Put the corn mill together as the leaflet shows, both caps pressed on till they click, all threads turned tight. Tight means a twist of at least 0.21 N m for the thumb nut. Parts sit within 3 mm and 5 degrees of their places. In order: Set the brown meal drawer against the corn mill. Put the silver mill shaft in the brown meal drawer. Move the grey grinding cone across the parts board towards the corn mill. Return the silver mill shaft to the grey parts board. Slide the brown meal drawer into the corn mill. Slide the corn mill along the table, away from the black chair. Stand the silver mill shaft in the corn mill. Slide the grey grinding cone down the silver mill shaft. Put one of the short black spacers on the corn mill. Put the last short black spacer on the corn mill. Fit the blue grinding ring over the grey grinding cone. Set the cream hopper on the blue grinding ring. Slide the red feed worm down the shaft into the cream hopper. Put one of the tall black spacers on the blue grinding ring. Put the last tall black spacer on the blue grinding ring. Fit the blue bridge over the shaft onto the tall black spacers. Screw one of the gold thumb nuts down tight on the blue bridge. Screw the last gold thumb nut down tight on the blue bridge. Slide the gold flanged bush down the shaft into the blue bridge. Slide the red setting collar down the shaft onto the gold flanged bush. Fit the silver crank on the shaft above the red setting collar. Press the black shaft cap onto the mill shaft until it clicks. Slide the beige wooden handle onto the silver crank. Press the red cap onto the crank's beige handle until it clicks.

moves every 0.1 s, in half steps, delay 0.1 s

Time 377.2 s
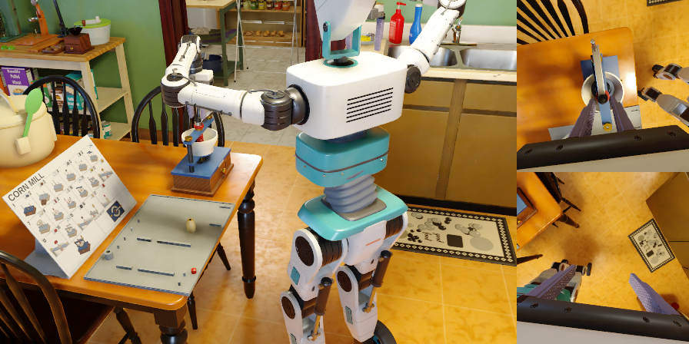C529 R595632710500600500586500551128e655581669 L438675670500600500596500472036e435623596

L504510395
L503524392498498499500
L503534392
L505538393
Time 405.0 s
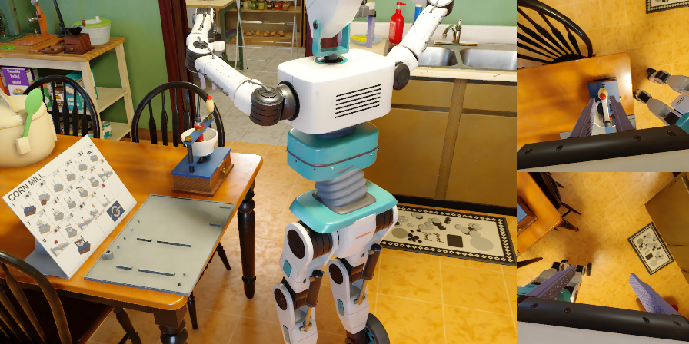C529 R589632721500600500586500551128e649581679 L447660701498600494596500472035e450609632

L501532498
L499540497
L501538498
L501530498
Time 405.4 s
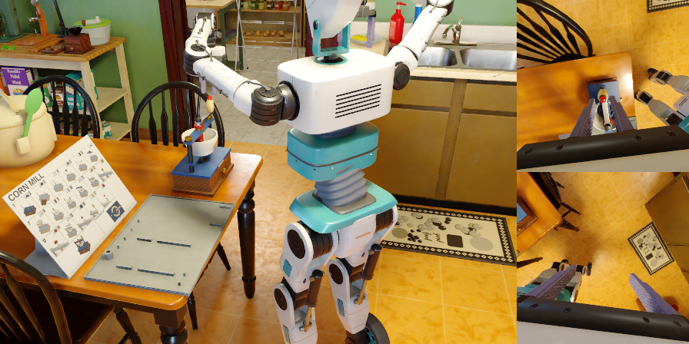C529 R589632721500600500586500551128e649581679 L447666701498600494596500473035e448612631

L500520500
L500510500
hold
hold
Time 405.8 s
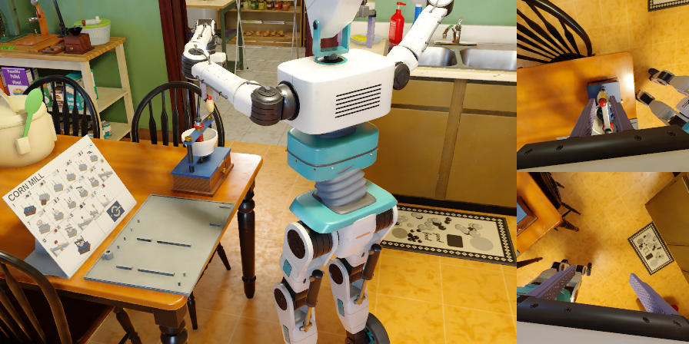C529 R589632721500600500586500551128e649581679 L447670701498600494596500472035e446614631

L500500500500500500465
hold
hold
hold
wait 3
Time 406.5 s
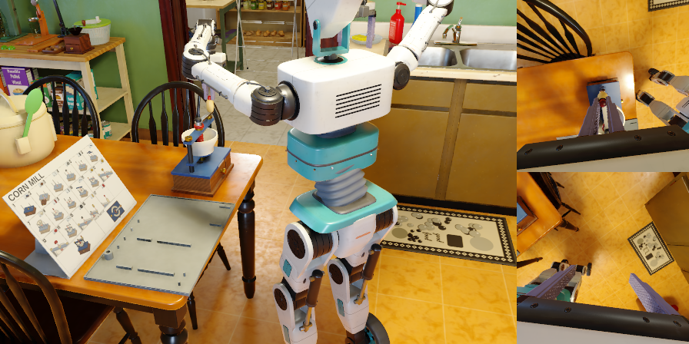C529 R589632721500600500586500551128e649581679 L447670701498600494596500473015e446614631

hold
L499496497503500499500
L500492496505500498500
L500490496508500497500
L499492497508500497500
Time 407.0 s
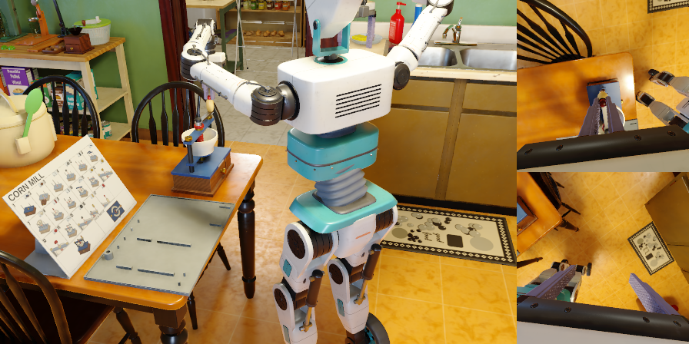C529 R589632721500600500586500551128e649581679 L447670700499600496596500472015e445614629

L499492497505500498500
L499492497504500500500
L500492500
L500492500
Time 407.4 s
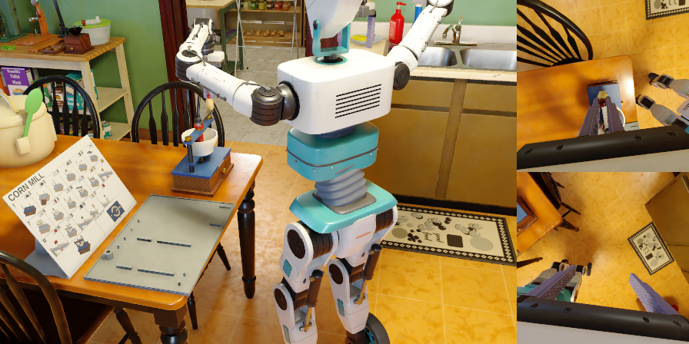C529 R589632721500600500586500551128e649581679 L447668700500600501596500472015e442614625

L500494500
hold
hold
L501498498500500500500
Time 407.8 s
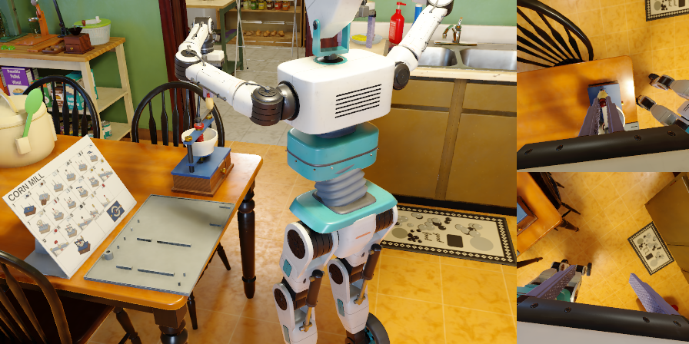C529 R589632721500600500586500551128e649581679 L447667700500600502596500472015e442614625

hold
hold
L500498500501500498500
L501496498503500499500e496492494
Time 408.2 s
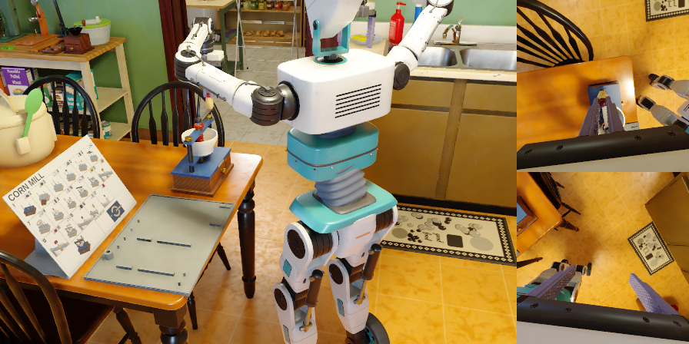C529 R589632721500600500586500551128e649581679 L447667700500600502596500472015e441614625

L501496498503500499500
L501496498503500499500
L499496497503500499500
L499496497504500500500
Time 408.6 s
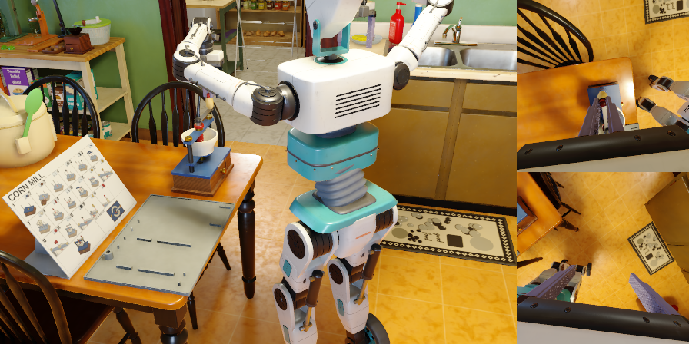C529 R589632721500600500586500551128e649581679 L447667699501600504596500472015e440613623

L499496497
L499496497503500499500
hold
hold
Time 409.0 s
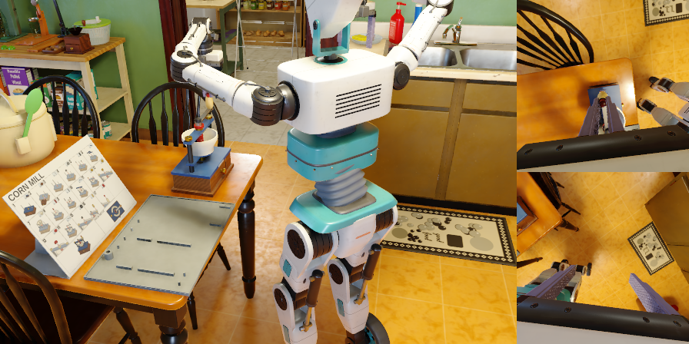C529 R589632721500600500586500551128e649581679 L446667699502600506596500472015e439613621

hold
L501496498503500499500
hold
L501494498505500498500
L501494498
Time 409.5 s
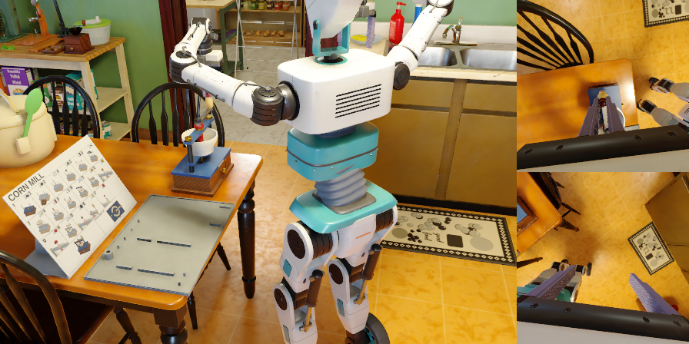C529 R589632721500600500586500551128e649581679 L446666699502600507596500472015e438613620

hold
hold
L500496500503500499500
L498494499
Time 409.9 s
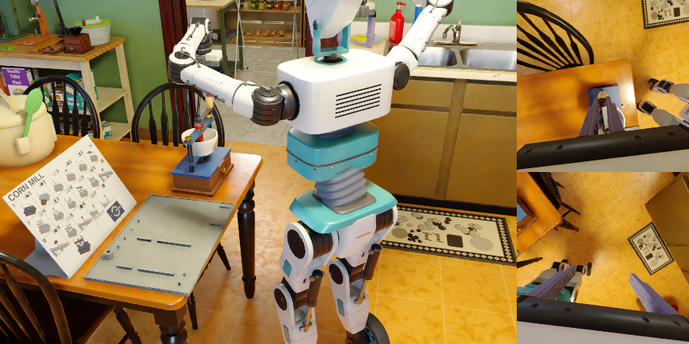C529 R589632721500600500586500551128e649581679 L447666698503600509596500472015e437613619

L499494497504500500500
L501494498504500500500
L501494498
hold
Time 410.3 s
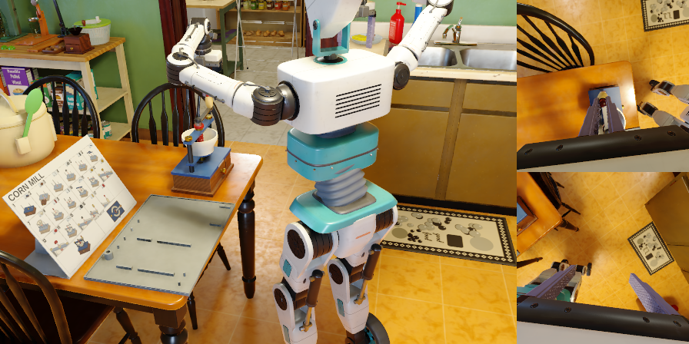C529 R589632721500600500586500551128e649581679 L446666698503599511596500472015e436613618

hold
L501494498503500499500
L499492497
L499492497503500499500
L501494498503500499500
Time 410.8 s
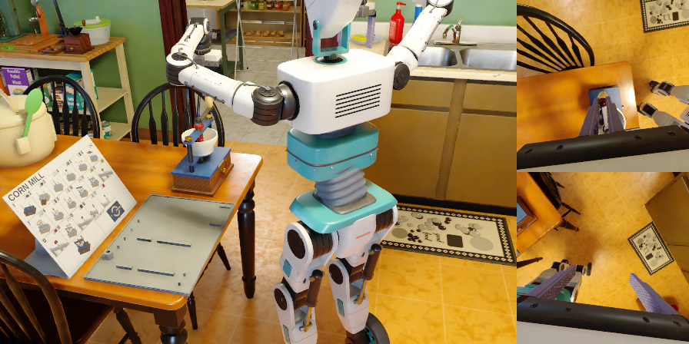C529 R588632721500600500586500551128e649581679 L446665698503599512596500472015e436614617

L501494498503500499500
hold
hold
hold
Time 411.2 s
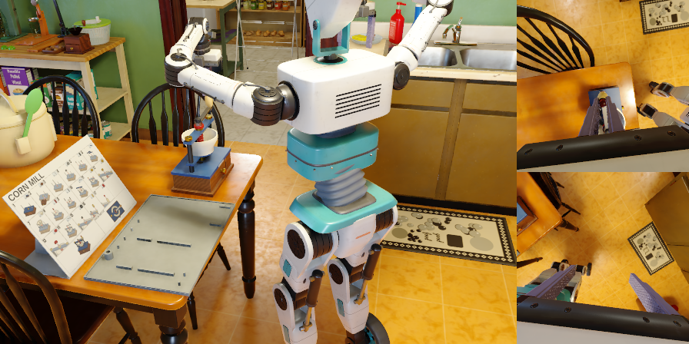C529 R588632721500600500586500551128e649581679 L446665698504599513596500472015e435614616

hold
hold
L501496498
hold
L499496497503500499500
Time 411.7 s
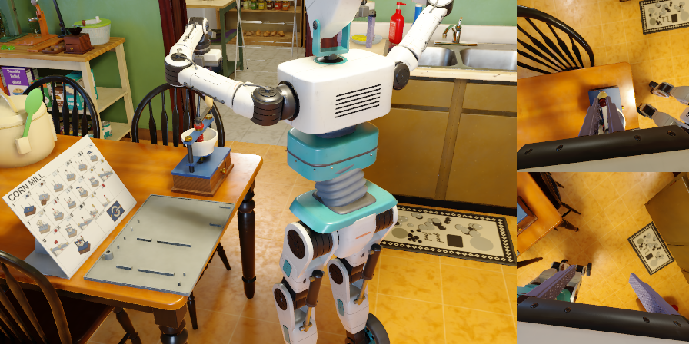C529 R589632721500600500586500551128e649581679 L446665698504599513596500472015e435614616

L499494497
L500492496504500500500
hold
hold
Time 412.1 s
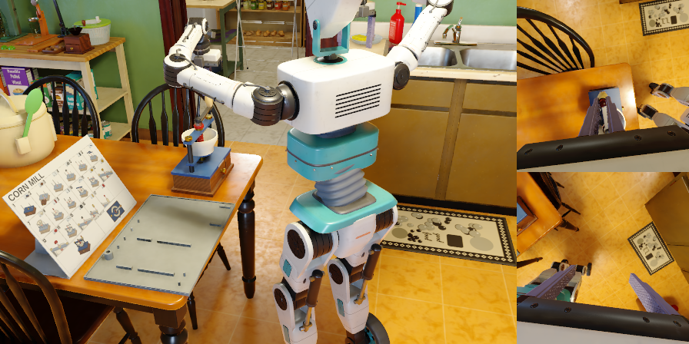C529 R589632721500600500586500551128e649581679 L446665698504599515596500472015e434614614

hold
L500498500497500501500
L501502503492500503500
L503508503488500503500
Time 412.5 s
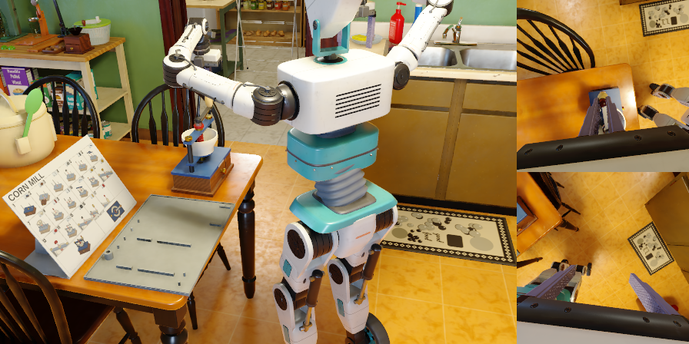C529 R588632721500600500586500551128e649581679 L446664698504599515596500472015e434614615

L502510505488500503500
L502510505489500504500
L502508505489500504500
L503508503490500502500
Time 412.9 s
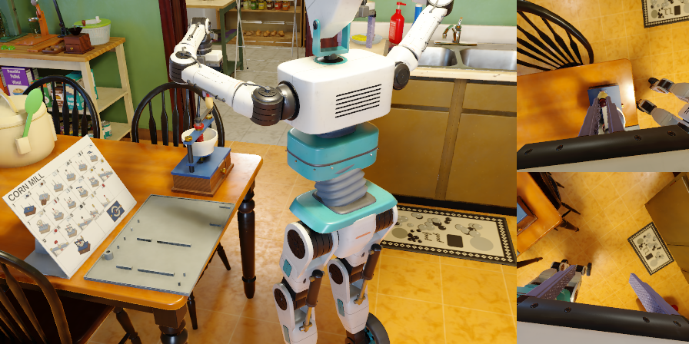C529 R589632721500600500586500551128e649581679 L446667699502600506596500472015e439614621

L503510503490500502500
L500510504491500505500
L502508505491500505500
L503506503492500503500
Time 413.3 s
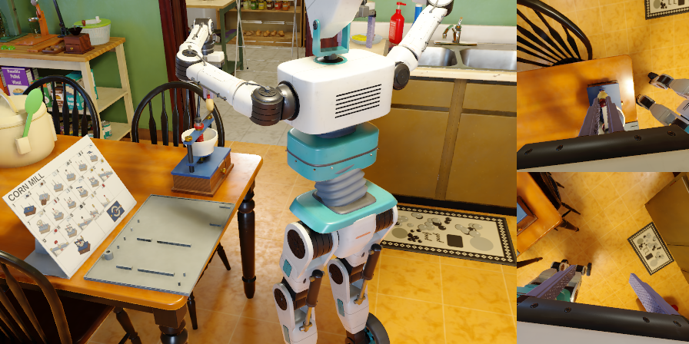C529 R589632721500600500586500551128e649581679 L447669700500600499596500472015e443614626

L501506503492500503500
hold
hold
hold
